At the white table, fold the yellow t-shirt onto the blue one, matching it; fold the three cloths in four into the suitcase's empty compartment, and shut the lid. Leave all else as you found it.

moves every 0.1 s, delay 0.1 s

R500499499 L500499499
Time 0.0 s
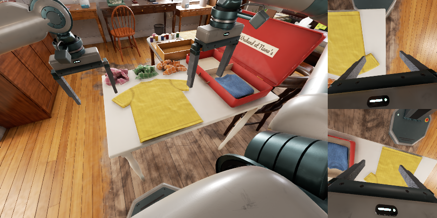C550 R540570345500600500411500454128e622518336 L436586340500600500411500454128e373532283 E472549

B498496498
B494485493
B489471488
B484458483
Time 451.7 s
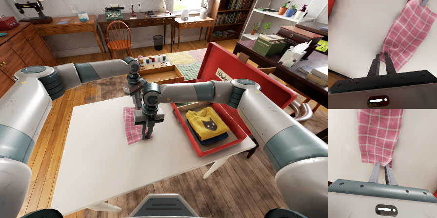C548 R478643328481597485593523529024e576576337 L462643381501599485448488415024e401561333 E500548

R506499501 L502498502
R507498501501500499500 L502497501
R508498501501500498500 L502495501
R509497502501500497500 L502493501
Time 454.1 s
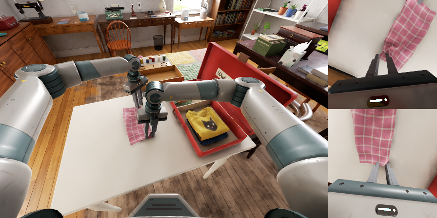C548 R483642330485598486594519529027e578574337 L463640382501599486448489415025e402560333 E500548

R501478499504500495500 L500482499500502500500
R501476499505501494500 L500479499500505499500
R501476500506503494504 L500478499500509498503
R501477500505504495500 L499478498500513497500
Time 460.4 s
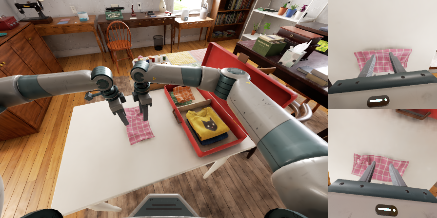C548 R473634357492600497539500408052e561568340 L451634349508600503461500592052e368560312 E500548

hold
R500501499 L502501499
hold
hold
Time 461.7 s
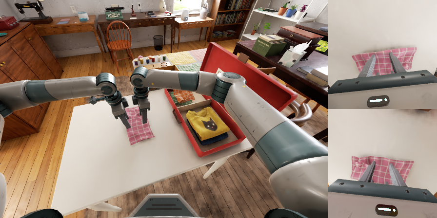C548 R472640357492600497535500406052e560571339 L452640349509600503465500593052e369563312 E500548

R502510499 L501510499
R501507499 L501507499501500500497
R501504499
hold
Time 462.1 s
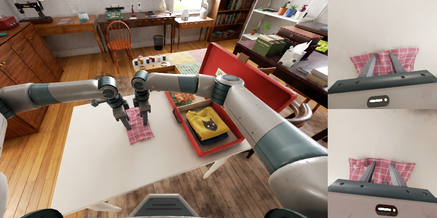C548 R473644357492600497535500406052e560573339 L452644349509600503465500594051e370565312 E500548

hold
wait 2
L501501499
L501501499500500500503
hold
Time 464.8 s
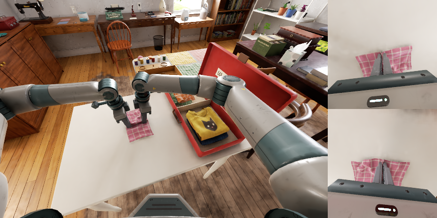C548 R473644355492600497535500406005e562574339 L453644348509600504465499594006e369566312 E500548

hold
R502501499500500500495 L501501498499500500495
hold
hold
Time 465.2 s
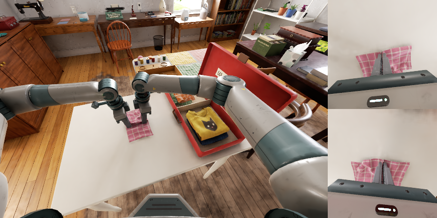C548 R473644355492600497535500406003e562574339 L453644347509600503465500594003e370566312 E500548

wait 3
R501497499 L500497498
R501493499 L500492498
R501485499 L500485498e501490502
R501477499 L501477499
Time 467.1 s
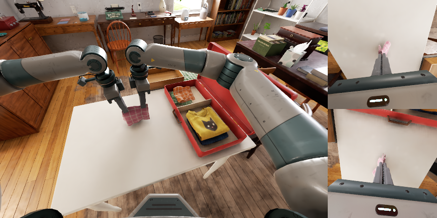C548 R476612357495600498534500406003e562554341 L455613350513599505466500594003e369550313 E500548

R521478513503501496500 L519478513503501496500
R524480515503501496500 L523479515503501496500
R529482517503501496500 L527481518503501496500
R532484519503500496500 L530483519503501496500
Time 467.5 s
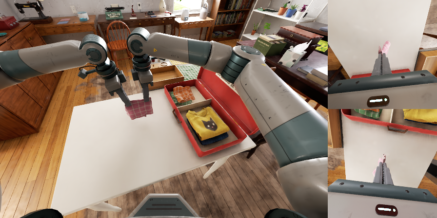C548 R481605361498600501533501406003e564549341 L460605354518598507467499594003e371547315 E500548

R533487520503500496500 L531486519503501496500
R531490518 L530489518503500497500
R527494515502501497500 L525492516503500497500
R522496512 L520495512
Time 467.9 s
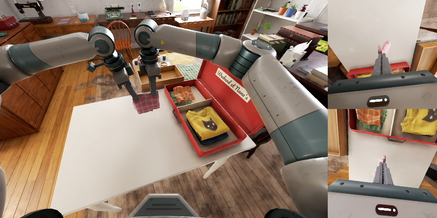C548 R490601367502600503533503406003e569545341 L469601360522597510467498595003e377546320 E500548

R515498507 L513497508
R509499504
hold
hold
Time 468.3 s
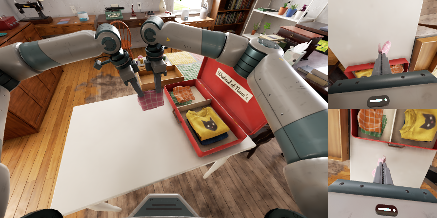C548 R495600370503600504532503405003e573544340 L474600363524597511468497595003e381545322 E500548

hold
hold
Re499485499
Re500470497
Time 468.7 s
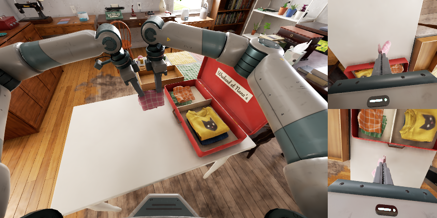C548 R495599370503600504532503405003e573544340 L475600363524596511467497595003e381546323 E500548

Re499458495
Re498454493 L499499498
Re494453492
Re492453490
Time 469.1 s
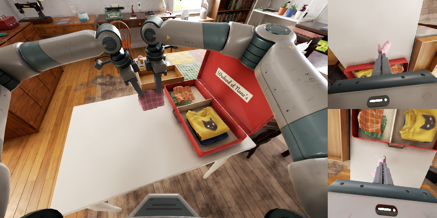C548 R495600370504600504532503405003e573533339 L475600363524596511468497595003e381546323 E500548

Re488454489
Re486456488
Re483457487
Re480459486
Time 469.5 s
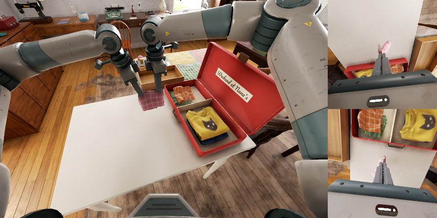C548 R495600370503600504532503405003e571518336 L475600363524596511467497595003e381546323 E500548

Re479462485
hold
hold
hold
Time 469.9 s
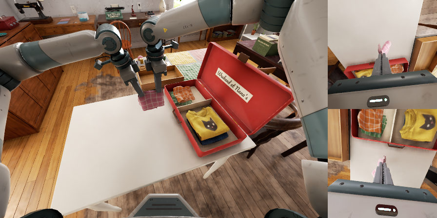C548 R495599370503600504532503405003e565505331 L475600363524596511467497595003e381546323 E500548

hold
hold
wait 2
R505500502501500499500 L502499502
R509499506 L506498506
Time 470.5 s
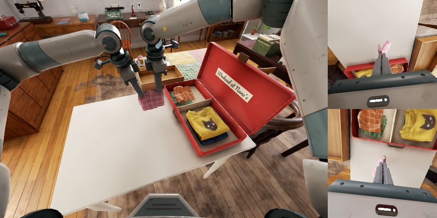C548 R495599370503600504532503405003e565504330 L475600363524596511467497595003e381546323 E500548

R514499512501500498500 L512497511501500500500
R519498517501500498500 L517497516501500499500
R524498521 L522497521e521498513
R528498524502501498500 L525497525501500498500
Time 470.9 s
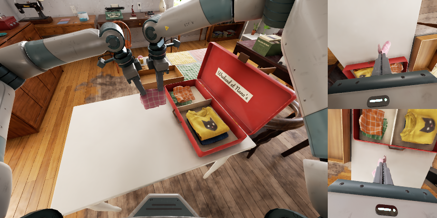C548 R498599373504600505532503405003e566504331 L477599366524596512468497595003e384545325 E500548

R530498526502501497500 L527497526502501498500
R531499527 L528497527
R531499527502501497500 L528497527502501498500
R532499527 L529497528502500498500
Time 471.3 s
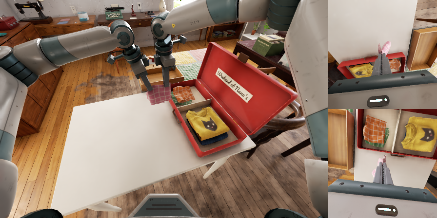C548 R506598381506600506532504405003e570506331 L485599374526596512468497595003e392545329 E500548

R532500528502500497500 L529497528502500498500
R532500528502500497500 L529498527502500498500
R532500528502500497500 L529498527
R532500528502501497500 L529499527502500498500
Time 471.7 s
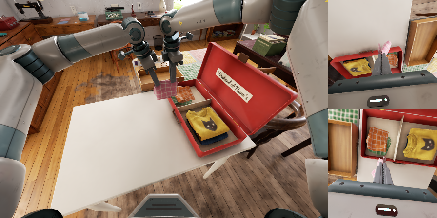C548 R515598389508599507532504405003e573508331 L494598383528595513469496595003e401546333 E500548

R533501528 L529499527
R533502528501501497500 L529500528501500498500
R533502528 L529500528e539500510
R533502528500500497500e497515506 L529501528501500498500
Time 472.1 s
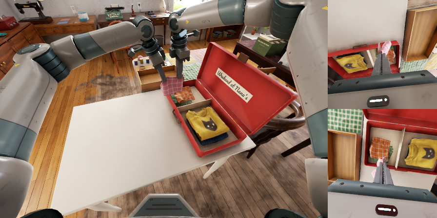C548 R524598398510599508531505405003e575511332 L504598392530594514469496595003e412546337 E500548

R533503527500500497500 L529501527
R532503527 L529501526501500498500
R532505525501500497500 L528503524
R531507523501500497500 L527505523501500498500
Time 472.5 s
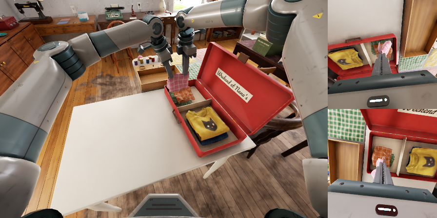C548 R535598408511599507531504405003e575516334 L514599401532594514469497595003e427546340 E500548

R529511519501500497500 L525510519
R525515516501500497500 L522514516
R521516512501500497500 L517514512501500499500
R516515508 L512512508
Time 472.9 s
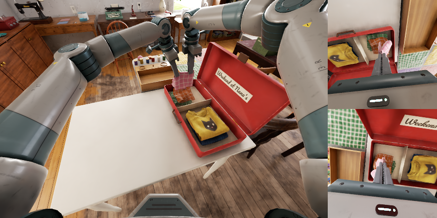C548 R542601414513599508531503405003e575519335 L522602407534593514470497595003e435548341 E500548

R510510505 L506508504501499499500
R506505502
hold
L498500499
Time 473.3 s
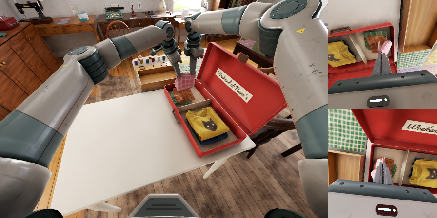C548 R545604416514599508531503405003e576522336 L525605409535593515469497595003e440550341 E500548

hold
hold
hold
hold
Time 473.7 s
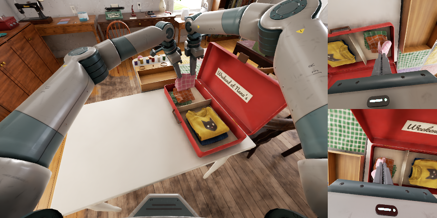C548 R545605416514599508531503405003e576522336 L525605410535593515469497595003e440550341 E500548

hold
R501504500501500499500 L497502500
R501507501 L497505501501500500500
R500511501502500499500 L498509501502500501500
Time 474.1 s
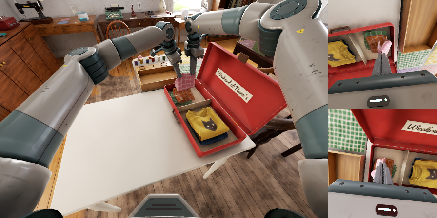C548 R545605416514599508531503405003e576522336 L525605410535593515469497595003e440550341 E500548

R500515500503500500500 L498513501503500501500
R501518499503500500500 L498516499503500501500
R502520497504500500500 L499519497503499501500
R503521494503500500500e510512501 L500520494503499501500
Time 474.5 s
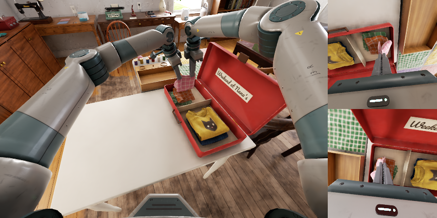C548 R545608417514598510531505405003e577524336 L525609410534592517469494595003e439552341 E500548

R503521491503500500500e514514501 L501519491
R504519487e517514500 L502517487502500501500
R505517484502500500500e518508498 L503515484502500501500
R506515482 L503514481
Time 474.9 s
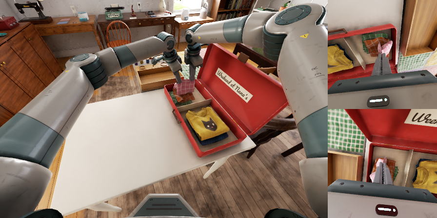C548 R546615414514598513531509405003e583526335 L526615408533592520468491594003e437556341 E500548

R507514481502499500500 L504513480
R507513480 L504512480501500500500
R507514481502500500500 L504513481502500500500e495504500
R507514481502500500500 L504513481502500501500e495505499
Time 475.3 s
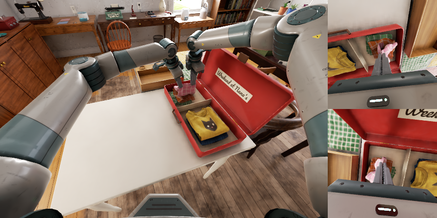C548 R548619409513598515532510406003e588525334 L528619403533592521468490594003e435558341 E500548

R507514482502500500500 L504513481502499501500
R506513483502500500500 L503512482502499501500
R505512484e514510498 L503511484
R504510487501500500500e513513499 L502509487
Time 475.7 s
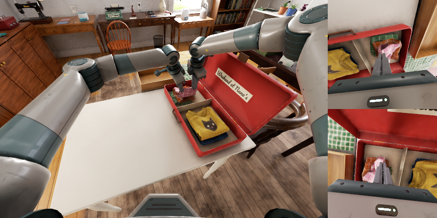C548 R549623404512598517532512406003e593524333 L529623397532592523468488594003e433559341 E500548

R504508490501500500500e511514500 L501506490501500500500
R503505494
L499502496
hold
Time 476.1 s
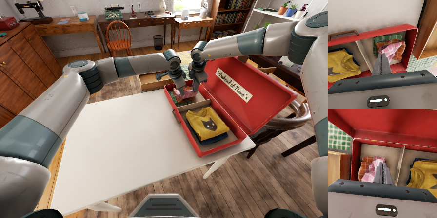C548 R550625401512598518532514406003e598527332 L530626394532592524468486594003e432560340 E500548

hold
hold
R501502497 L499500497
R501503495 L499501495
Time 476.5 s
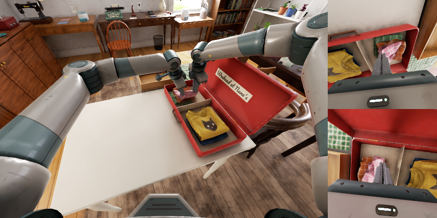C548 R550626400512598518532514406003e598527331 L530626394532592524468486594003e432560340 E500548

R502505493 L500504492
R503507491 L501506490
R504509489 L501508488
R505511488 L502509488
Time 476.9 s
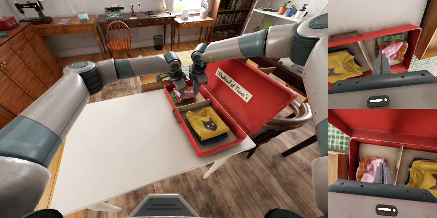C548 R551627399512598518532514406003e599527331 L531627392532592524468486594003e432561340 E500548

R505512487 L502510487
R504513487 L502511487
R504514488 L502512487
R504514489499500499500 L501513488499500500500
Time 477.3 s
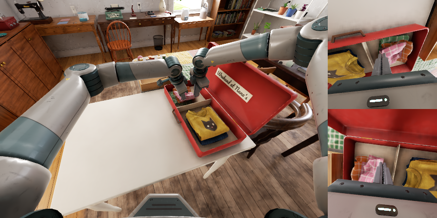C548 R552630395512598518532514406003e601528331 L532631389532592524468486594003e432563340 E500548

R504514490 L501513489
R503513491 L501512491
R503511493 L501509493
R502508494 L500506494
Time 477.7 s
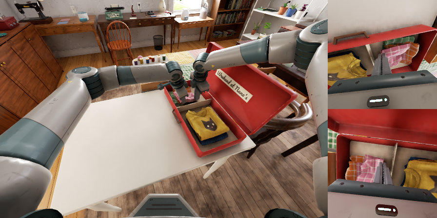C548 R553634392512598517532513406003e602530330 L533635386532592523468487594003e432566340 E500548

R502505496500500499500 L499504496
hold
hold
hold
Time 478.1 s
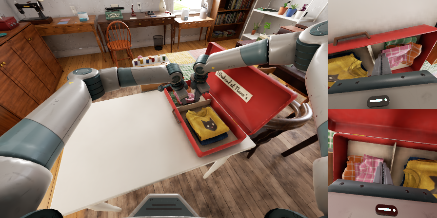C548 R553636391512598517532513406003e603531330 L533636385532592523468487594003e432567340 E500548

hold
hold
R500505500499500499500 L498503499499500499500
R500509501 L498507500
R500511501 L497509501498501499500
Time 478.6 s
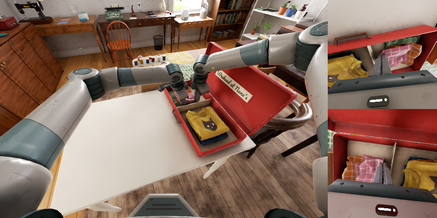C548 R553636392512598517532512406003e602531331 L533637385532592523468488594003e432568340 E500548

R500509501499500499510 L497508501499501500510
R500505500499500499507 L498504500499500500507
hold
R499500499500500499500 L500500498
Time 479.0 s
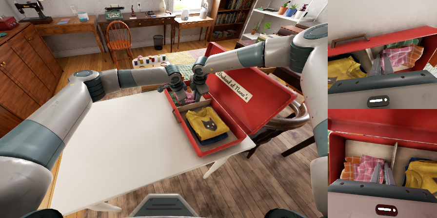C548 R553639392513598515532510406010e601533331 L533639386532592521468490594009e432569339 E500548

R499500499500500499497
hold
R499499499500500500505
hold
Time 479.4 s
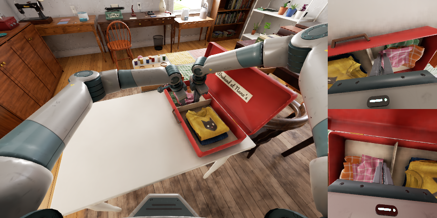C548 R553639392513598515532510406004e601533332 L533639386532592521468490594009e432569339 E500548

hold
hold
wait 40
R500499498500500500508 L499499499500500500507
L499499498
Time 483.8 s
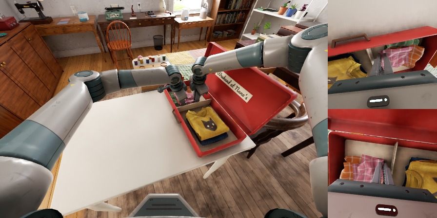C548 R553639392513598515532510406016e601533332 L533639386532592521468490594016e432569339 E500548

R500499497
L500499498
hold
hold
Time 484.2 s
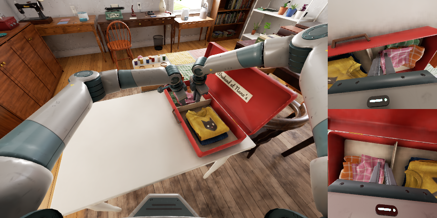C548 R553639392513598515532510406016e601533332 L533639385532592521468490594016e432569339 E500548

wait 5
R498499499 L498499498
hold
hold
L498499499
hold
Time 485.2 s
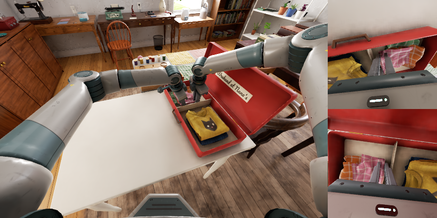C548 R553639392513598515532510406016e601533332 L533640385532592521468490594016e432569339 E500548

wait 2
R500496497 L500496497
R500493496499500499500 L500493496499501499500
R501488496 L501488496e500494501
R500483496498501499500 L500484496498501499500e501490502
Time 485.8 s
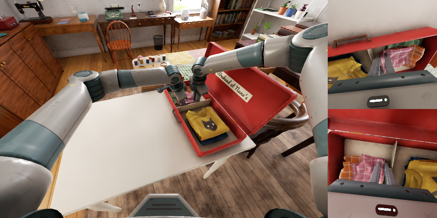C548 R553639391513598515532510406016e601533331 L533639385533592521468490594016e432569339 E500548

R500479497 L500479497
R500475498 L499476498498500500500
R499474499498500500500 L499474499
R498474500 L499473500498500500500
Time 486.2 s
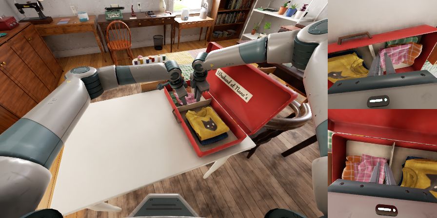C548 R554632390514598513531508405016e602528330 L533632384533592519469492595016e431564340 E500548

R498474502498500500500 L497475501
R497475504498500500503 L496475504498500500503
R495476507e490491502 L494475507498500501500
R494476510498500501500 L492476509
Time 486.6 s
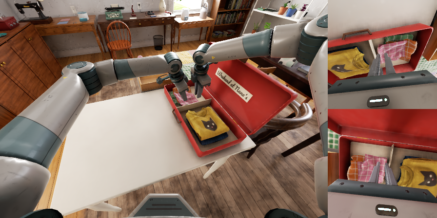C548 R553625391514598511531506405019e601526330 L532626385533593517469494595019e431561340 E500548

R493477512 L491477511498500501500
R492478513 L489478513
R491480514499500501500 L489479514
R492482514 L489482513499500501500
